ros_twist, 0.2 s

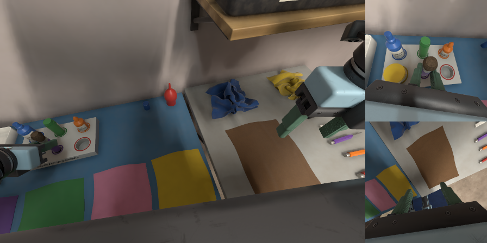R 314 -250 232, 2 0 -100, -15 -99 0, 70. L 461 357 52, 70 -7 -71, -12 -99 -2, 21. Base. Head -8 56. Camera 198 -10 478, 55 -8 -83, -14 -99 0

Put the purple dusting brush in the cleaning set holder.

right_twist: {linear: {x: 0.000, y: 0.000, z: 0.000}, angular: {x: 0.00, y: 0.00, z: 0.00}}
right_gripper: {position: 0.070}
left_twist: {linear: {x: -0.001, y: 0.000, z: -0.032}, angular: {x: 0.00, y: 0.00, z: 0.00}}
left_gripper: {position: 0.016}
cmd_vel: {linear: {x: 0.000, y: 0.000}, angular: {z: 0.00}}
head: {pan: 0.00, tilt: 0.00}
